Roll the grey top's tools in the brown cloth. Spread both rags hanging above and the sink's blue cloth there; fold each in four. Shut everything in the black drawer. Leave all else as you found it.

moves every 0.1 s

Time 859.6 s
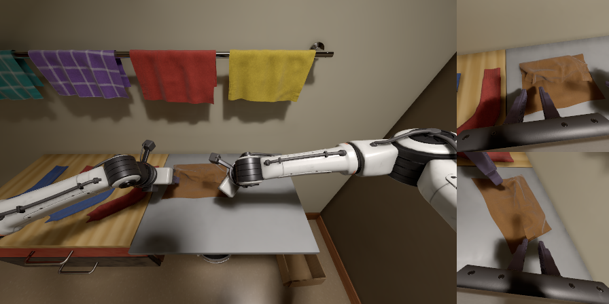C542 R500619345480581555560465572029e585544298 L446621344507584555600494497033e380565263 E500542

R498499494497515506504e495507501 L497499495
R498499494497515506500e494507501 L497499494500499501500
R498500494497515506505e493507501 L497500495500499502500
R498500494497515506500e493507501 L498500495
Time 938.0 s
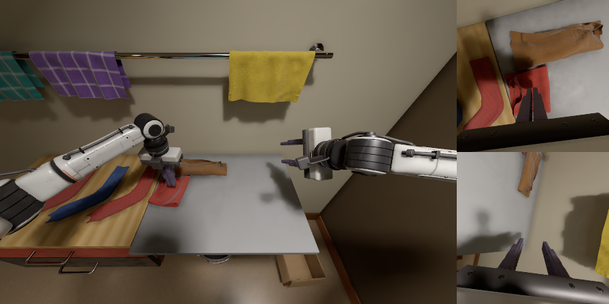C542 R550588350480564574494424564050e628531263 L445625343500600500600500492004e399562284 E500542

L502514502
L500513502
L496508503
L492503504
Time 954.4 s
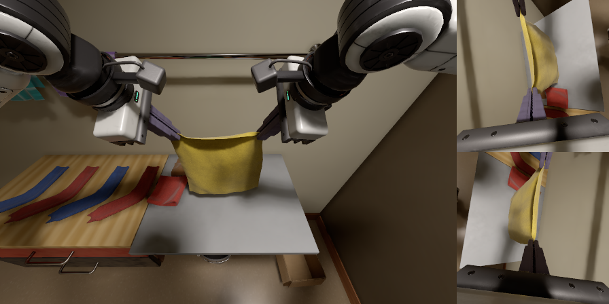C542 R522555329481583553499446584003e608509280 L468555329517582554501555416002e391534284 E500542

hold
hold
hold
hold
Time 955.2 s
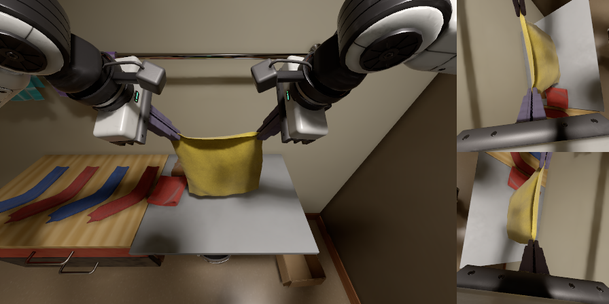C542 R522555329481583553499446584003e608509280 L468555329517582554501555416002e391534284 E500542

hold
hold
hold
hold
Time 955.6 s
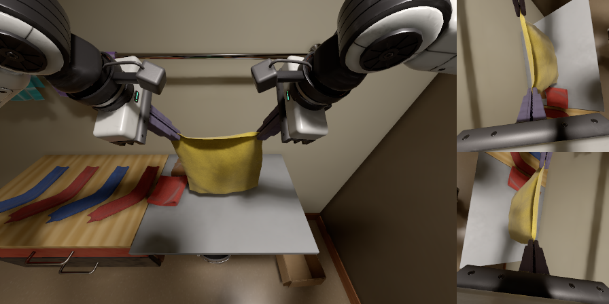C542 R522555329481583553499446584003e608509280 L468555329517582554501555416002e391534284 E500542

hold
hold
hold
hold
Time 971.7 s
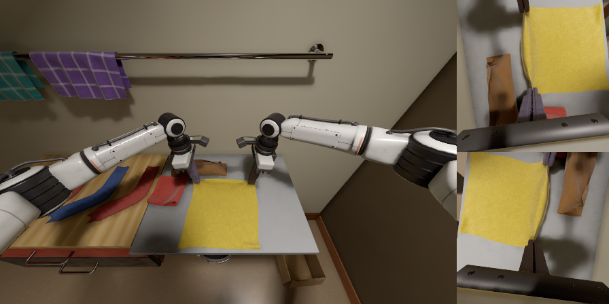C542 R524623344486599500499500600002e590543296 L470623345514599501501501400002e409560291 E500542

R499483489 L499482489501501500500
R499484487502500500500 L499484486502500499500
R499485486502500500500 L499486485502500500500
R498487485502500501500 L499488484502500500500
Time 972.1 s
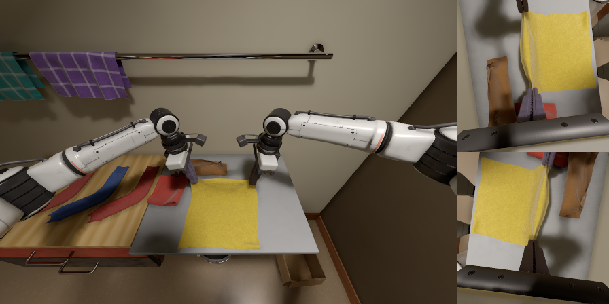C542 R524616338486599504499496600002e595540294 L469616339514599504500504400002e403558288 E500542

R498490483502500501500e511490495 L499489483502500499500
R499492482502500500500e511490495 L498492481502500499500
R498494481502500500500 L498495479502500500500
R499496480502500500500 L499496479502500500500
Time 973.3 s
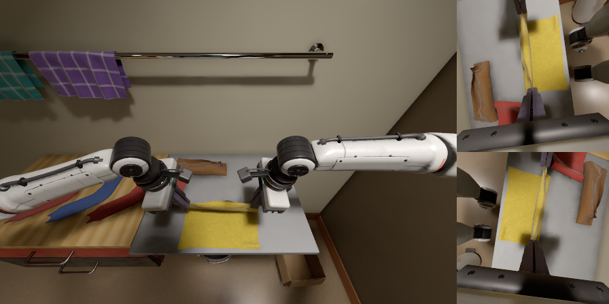C542 R521613313484597517499482598002e606536288 L467613313517597518501518402002e387559275 E500542

R498508481502500500500 L498507480502500500500
R499510483503500500500 L499510481503500500500
R499512484503500500500 L499513483
R498513484502500501500 L499514484502500500500
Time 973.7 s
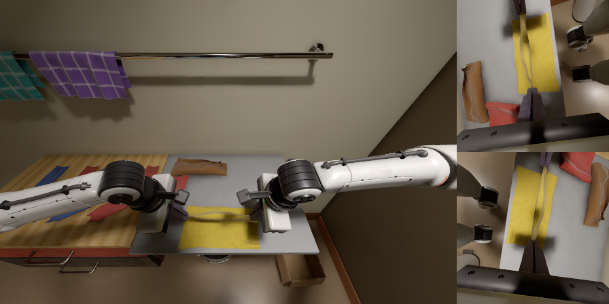C542 R521618305483596521499479598002e606539288 L466618305517596521501521402002e384561270 E500542

R498514485502500501500 L499514484502500500500
R499516487502500500500 L499515487502500499500
R499518489502500500500 L499518489502501499500
R500518492 L499518492
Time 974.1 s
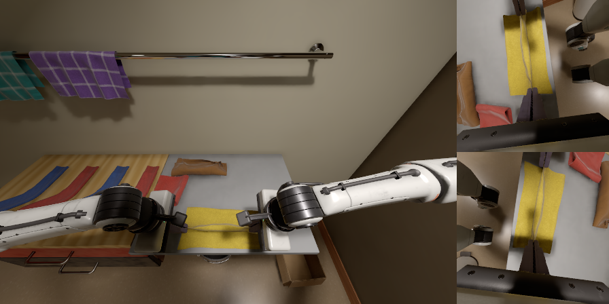C542 R520624300483596523500476597002e605544287 L466625299518596524500524403002e381564265 E500542

R500516494501500500500 L499516494501500500500
R500514496501500500500e497506501 L500513495
R499510497 L500510497501500500500
R500505499 L500506498
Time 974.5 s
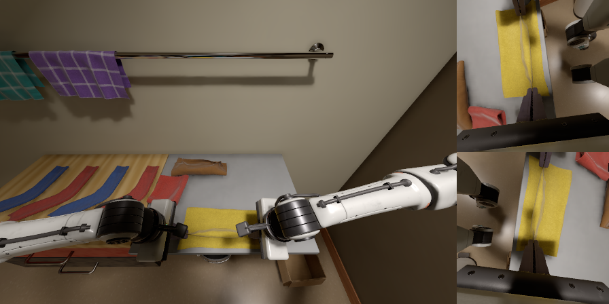C542 R520630298483595525500475597002e604547288 L466631297518595525500525403002e381566263 E500542

hold
R500500500
hold
R500500500500500500510 L500499501500500500510
R500499500498500500500 L500499501498500500500
R500498501496500500523 L500498501496500500523
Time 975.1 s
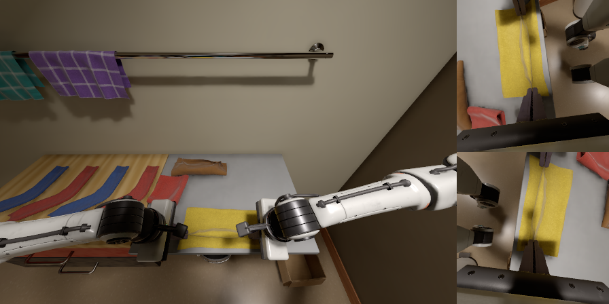C542 R520631298483596523500476597009e604547288 L466631297518596524500524403002e381566263 E500542

R500498502496499500500 L500498501495499500500
R500499501496499500512 L500499501495499500520
R499498501495500500500 L501498502495500501500
R499498501495500500513 L500498502495500501513
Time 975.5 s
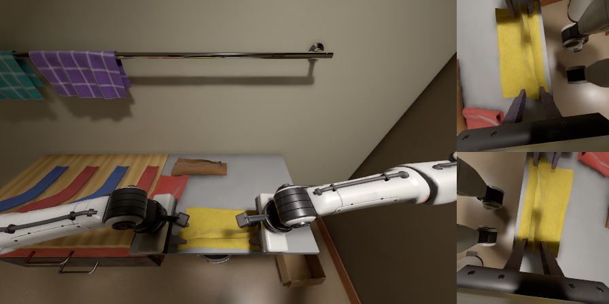C542 R520630298483597517499483599037e605546288 L466630298517597516501517401037e382565266 E500542

R499498501495500500500 L500498501495500500500
R499498501495500500500 L501498501495500500500
R495500501494500500500 L505499501495500500500
R491501500494500500500 L509501501494500500500
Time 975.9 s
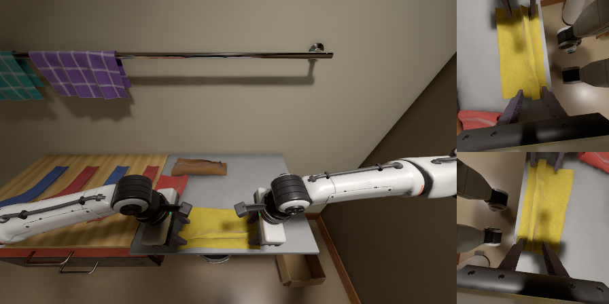C542 R519629299483598508499491600050e603545289 L467629298517598509501509400050e384565269 E500542

R489501499494500500500 L511501500493500500500
R489501499493500500500 L511501500493500500500
R489502500493500500500 L511501500494500500500
R490501500494500500500 L510501499494500500500
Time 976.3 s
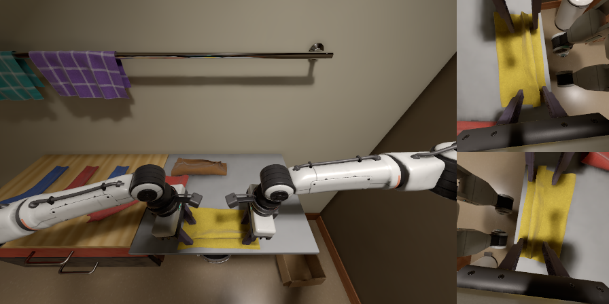C542 R514630298483598498499502600050e598546292 L472630298517599498501498400050e390567274 E500542

R494500495496500500500 L506501495
R498500491 L502500491
R500500489 L500500488
R501500489 L500500489
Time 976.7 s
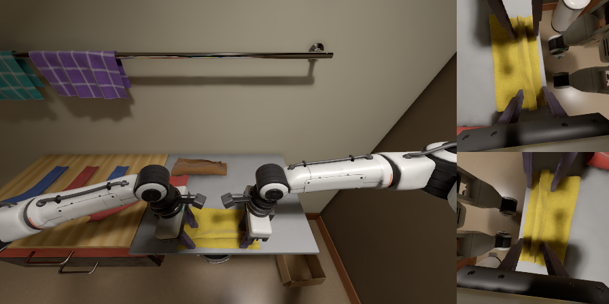C542 R512630295483598495499505600050e597547292 L473630295517599495501495400050e391568274 E500542

R500501489 L501500490
R500501489e501498500 L500500489
R500500489 L500501489
R500499489 L500501489
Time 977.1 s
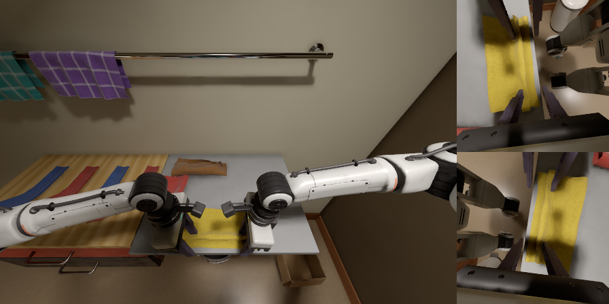C542 R512630291483598495499505600050e597546292 L473630291517599496501495400050e390569273 E500542

R500500489 L500500489
R501501489 L500500489
R500501488 L500500489
R500500490 L500500489
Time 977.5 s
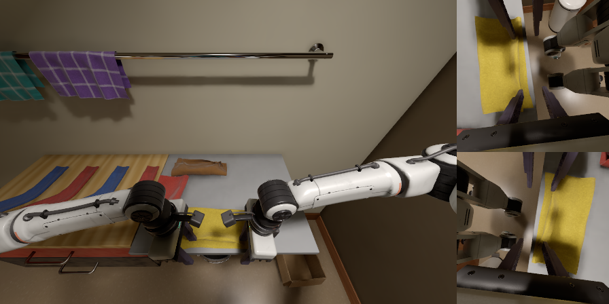C542 R513630286483598495499505600050e597547292 L473630286517598496501495400050e389569271 E500542

R500500494
hold
L500500500
hold
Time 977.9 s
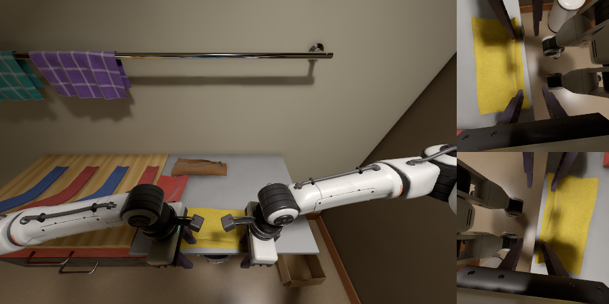C542 R513630284483598495499505600050e597548292 L473630284517598496501495400050e389569271 E500542

R500499500500500500496 L500500500500500499496
R500496499 L500496499
R500491499501500500489 L500492498500500500489
R500487499 L500488499501500500500e499492504
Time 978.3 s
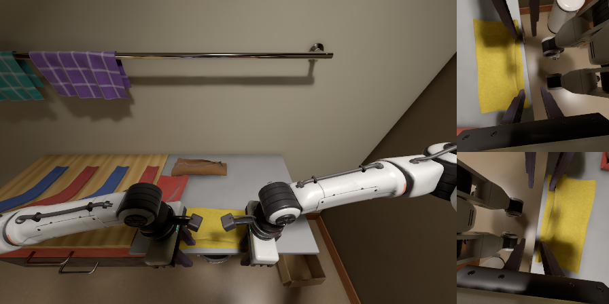C542 R512628283483598496499504600039e598547292 L473628283517598496501496400039e388569271 E500542

R501485501501500500489 L500485501501500500486
R502484507502500500500 L498484506501500500500
R503484511502500500490 L498484511502500500490
R504486515502500500500 L497487515502500500500
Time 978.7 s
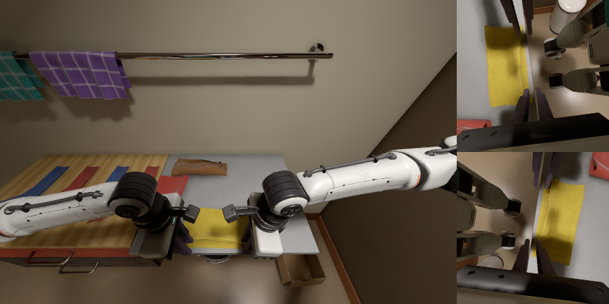C542 R514621287483598498499501600018e599542292 L473621287518598499501498400018e388565273 E500542

R504490518502500500494 L497490517502500500494
R504495520501500499500 L497495520501500501500
R504500521500500498496 L497500521500500502496
R503502520 L497502520
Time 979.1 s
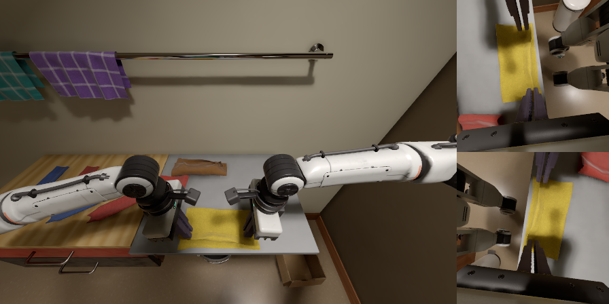C542 R515619296484599499499500600007e600540291 L471619295516599499501499400006e389563275 E500542

R503502518501500499500e498496501 L497502518500500501500
R503501514501500499500 L498501514501500501500
R502501510500500499500 L499501510501500501500
R501501506500500499500 L499501506
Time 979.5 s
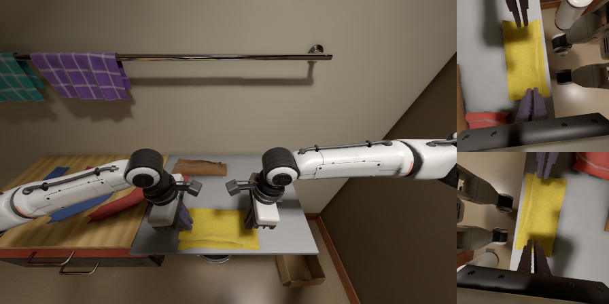C542 R516620301486599500499500600007e600540292 L470621301515599500501500400006e390563276 E500542

R500500502500500499504 L499500502500500500504
R500500500500500500504 L500500500500500500504
R500500500500500500504 L500500500500500500504
R500500500500500500497 L500500500500500500504
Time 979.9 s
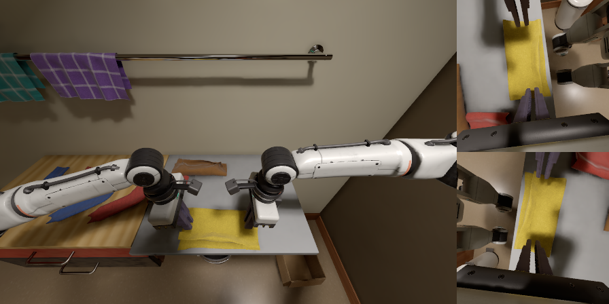C542 R516620302486599500499500600011e599540292 L470621301515599499501499400010e390563277 E500542

L500500500500500500497
hold
hold
hold
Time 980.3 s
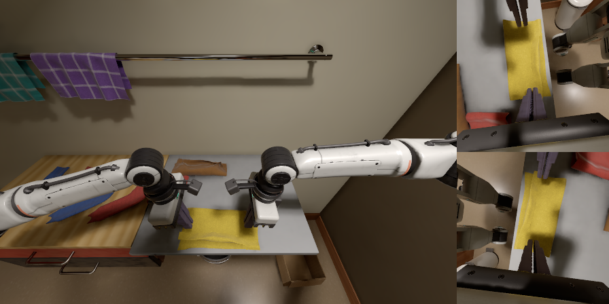C542 R516620302486599500499500600005e599540292 L470621301515599500501499400004e390563277 E500542

hold
hold
R510498500499507500504 L512502501500500501500
R521497501498515500508 L523504501500500502500
R526496502498517500500 L528504501501500503500
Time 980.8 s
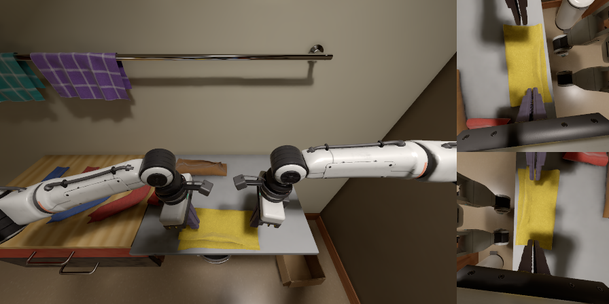C542 R522620302486599500513502599005e603540289 L477622301512599500501499400004e395564280 E500542

R525496501498517500511 L527504501501500503500
R524496502498517500500 L527505501500500503500
R525496502498517500504 L527505501500500502500
R525496502497517500500 L527504502501500502500
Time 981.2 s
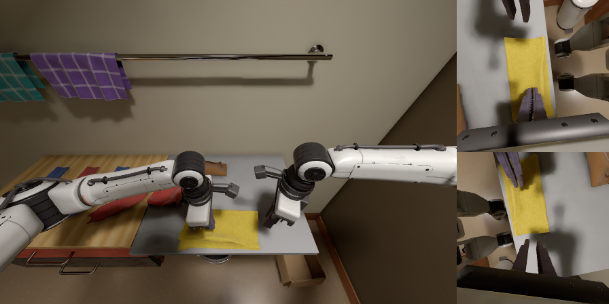C542 R533618303486599501539505592020e613539282 L489624302508600500501500400004e409567288 E500542

R523496501497516499504 L525504501501500502500
R516498501498515499500 L518507500
R508499501498514498503 L509509500500500501500
R504500501498513498500e498496502 L505510500
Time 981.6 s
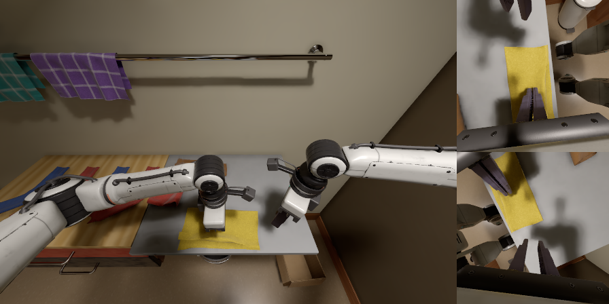C542 R539617303487599500559507581027e618539277 L496627302506600500501500400004e418569291 E500542

R503500501499513498503 L505510499
R503500501499513498500 L505510499
R503500501498513499500 L504509499500500501500
R502501501498513499500 L501507495
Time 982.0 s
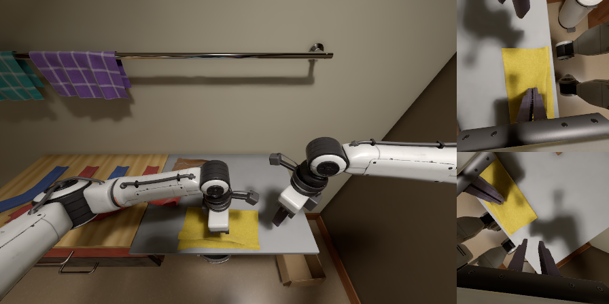C542 R541616303490599500574508567030e617537278 L498630301505600500501500400004e420570291 E500542

R501500500499513499500 L499503492
R500499500499513499500 L497500491
R500500500499512499503 L496500491
R500500501499512499500 L497500490
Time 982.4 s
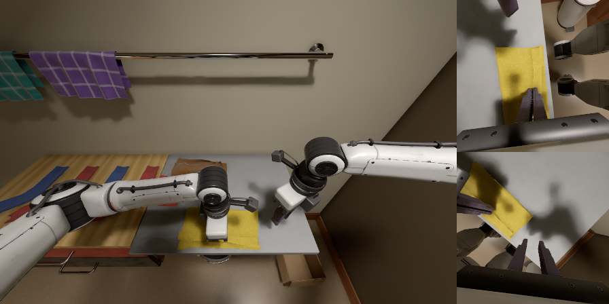C542 R541616304491600501585507553030e617537278 L497631298505600500501500400004e419571290 E500542

R499500501499512499500 L496500491
R497501500499510500500 L492500495
R494501499499507500500 L487501498
R493501500499505499500 L485501499e484495496
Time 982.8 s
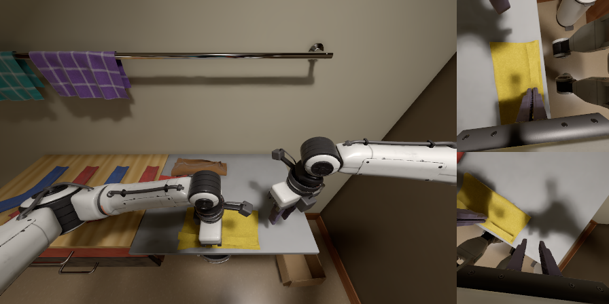C542 R539616304492600500592507538033e615538280 L492631295505600500501500400004e415572288 E500542

R493501500500505499500 L484500500
R493502500500506499500 L484500500
R493502499499506500500 L484500500
R493501500499505500500 L484500500
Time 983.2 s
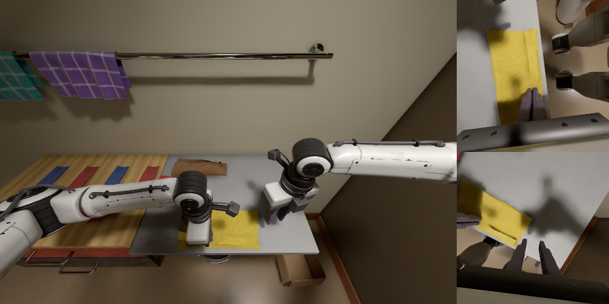C542 R536617304493600500595507530033e612538283 L485631295505600500501500400004e408570286 E500542

R493501500500505499500 L485500501
R493501500500506499500 L484500500
R493501500500506500500e494497505 L484500500
R493501500500505500500 L484500500
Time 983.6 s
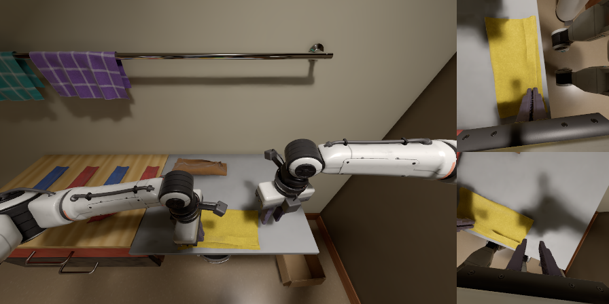C542 R533617304494600500597506523033e609538285 L479631295505600500501500400004e401568283 E500542

R493501500500505499500 L485500500
R493501500500506499500 L485501500
R493501500499506499500 L484501500
R493501500499506500500 L484500500
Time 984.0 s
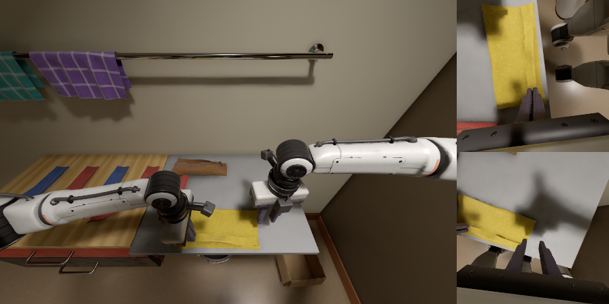C542 R530618304496600500599504513033e606538288 L471631295505600500501500400004e395567279 E500542

R493501500500506500500 L484500500
R493501500500505499500 L484500500
R493501500500505499500 L484500500
R493501500500506500500 L485500500
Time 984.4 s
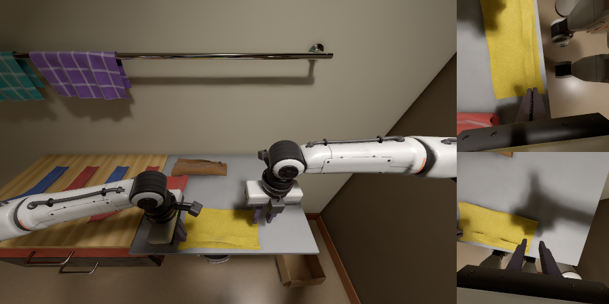C542 R527618303496600500600503505033e602539290 L464631295505600500501500400004e389565274 E500542

R494501500500505500500 L485499500500500500506
R495502500 L485492501500500499500
R496503500500501500500 L486484501500500498511
R497504500 L487480502500500498500
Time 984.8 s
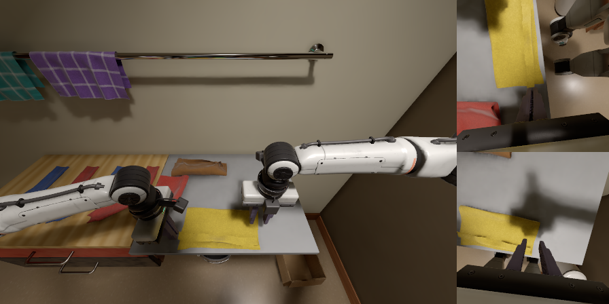C542 R525619304497600500600503501033e600539291 L458628296507600500501500400004e383561270 E500542

R497504500 L487481502500500498516
R497504500 L487481502500500498500
R498503500 L488482502500500498500
R499502500 L493489501
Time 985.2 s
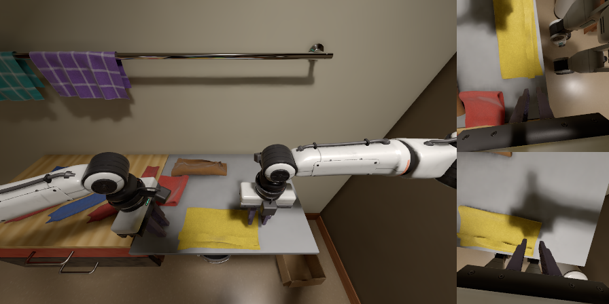C542 R524621304497600500600503500033e599540292 L452619297510599501501501400020e378556265 E500542

hold
hold
hold
R497502498500500500494 L507504504500500501496
R495504497500500500486 L515507508500499502492
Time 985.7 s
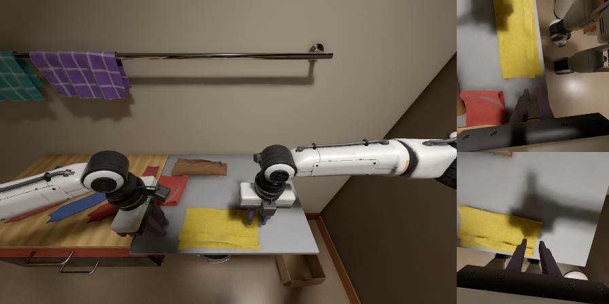C542 R523621303497600500600503500033e599541292 L453619297510600501501501400020e378556266 E500542

R494504497 L517507509499499502500
R494504496499500500478 L517507509500500502497
R494504496 L517507509500500502500
R495504497500500500474 L517507508500500502500
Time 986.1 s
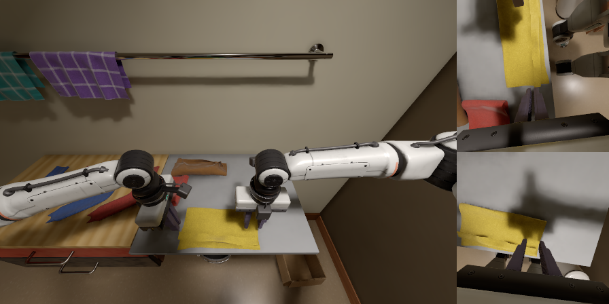C542 R521623302497600499600503501033e596542293 L460622301507600500501500400007e387560274 E500542

R495504497 L517507509500500502500
R495505496 L516508508500500502500
R497507497 L510509504
R499509498 L503509501500500501503
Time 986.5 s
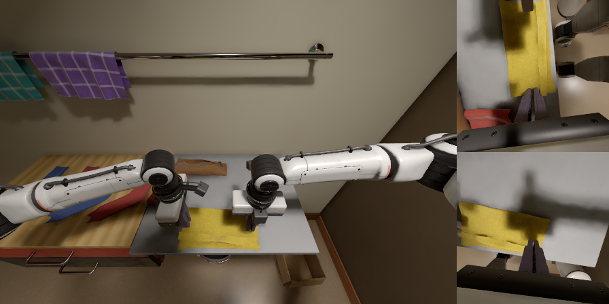C542 R518626300497600500600503500003e594544294 L467626304504600500501499400007e394563280 E500542

R499510499 L500510499500500500503
R500510500 L499510499500500500503
R500510500 L499510499500500500503
R500510499 L500510499500500499496
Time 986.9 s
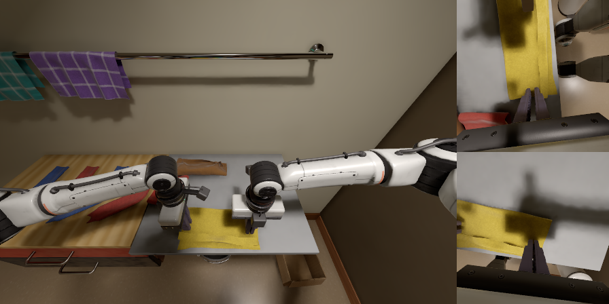C542 R518630300497600500600503501003e594546294 L467630304503600499501499400010e394565279 E500542

R500506497 L500506497e498499499
R500502495e499497501 L500502496501500500500
R500500494e500495501 L501500495
R500499495e500499500 L500500494
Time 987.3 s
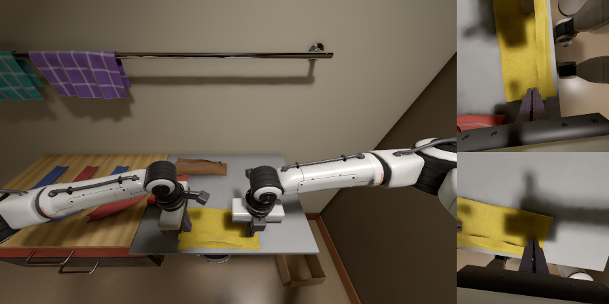C542 R518631298497600500600503501003e593546294 L467632302504600500501500400003e393564279 E500542

R501498495 L500498494
R501496495 L500496494
R500495495 L500494495
R499495494 L500495495
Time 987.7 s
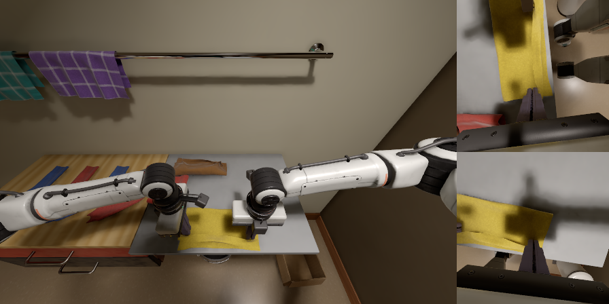C542 R518630296497600500600503501003e594545294 L467630300504600500501500400003e393564278 E500542

R500496494 L500497495
R500498494 L500498494
R500499494 L500498493
R500499493 L500499493
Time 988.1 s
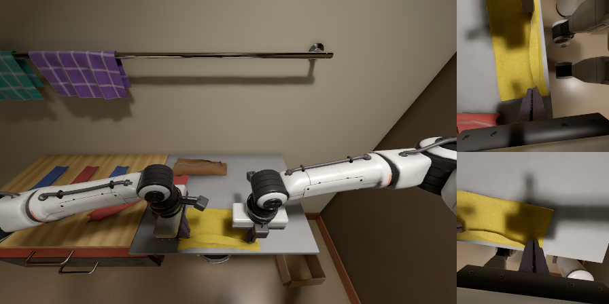C542 R518629293497600500600503500003e594545294 L467629297504600500501500400003e392564278 E500542

R500501493 L500501494
R500502493 L500503494
R500503494 L500503493
R500503494 L500503494
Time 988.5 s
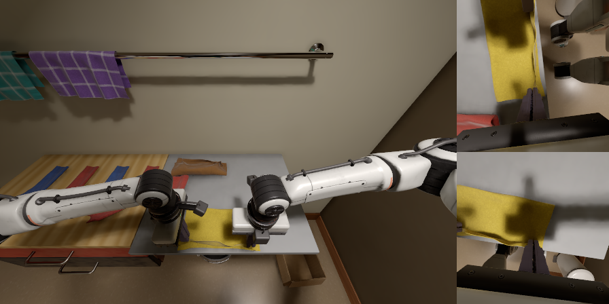C542 R518629290497600500600503500003e594546294 L467630294504600500501500400003e392565277 E500542

R500503495 L500503496
R500503497 L500503497
R500503498 L500503497
R500502498
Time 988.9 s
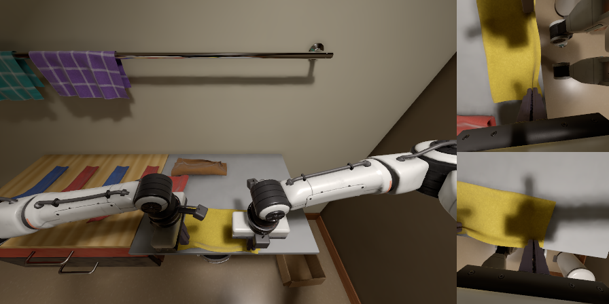C542 R518631289497600500600503500003e594547294 L467631293504600500501500400003e391565276 E500542

R500501499 L500502499
hold
hold
hold
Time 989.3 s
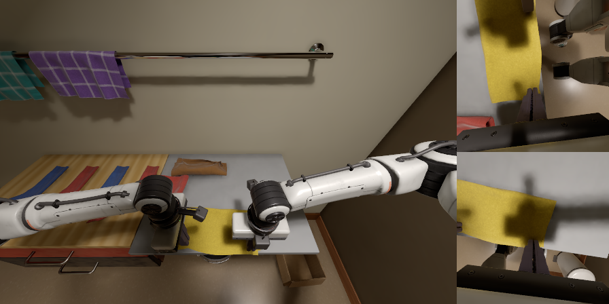C542 R518631288497600500600503501003e594547294 L467631292504600500501500400003e391565276 E500542

R500502501 L500494500
R501503501500499500500 L500488500
R501503501 L499487500
R500503501 L498487500500500500506
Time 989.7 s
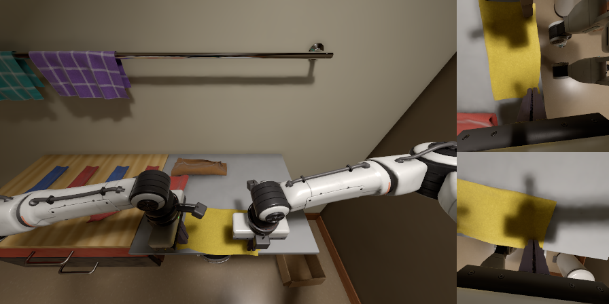C542 R519632289497600500600503501003e594548293 L467627292504600500501500400003e391564277 E500542

R499502503 L494486502500500499500
R499500504 L490486503500500498508
R499500506 L487486504500500497500
R499500506 L487485503499500497504
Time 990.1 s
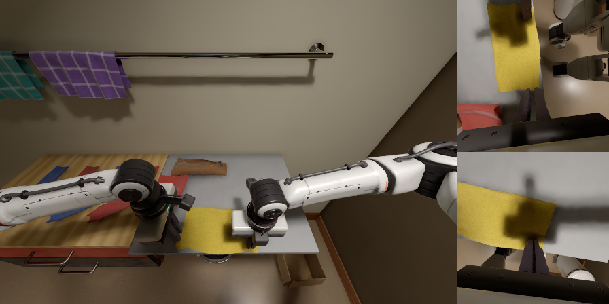C542 R518632291497600500600503501003e594548294 L462620294507600500501500400015e386560274 E500542

R499500505 L488485503499500497500
R500500505500500500506 L487485504500500497505
R500495504 L483484505502500496500
R500489503500500500512 L479484505503500496505
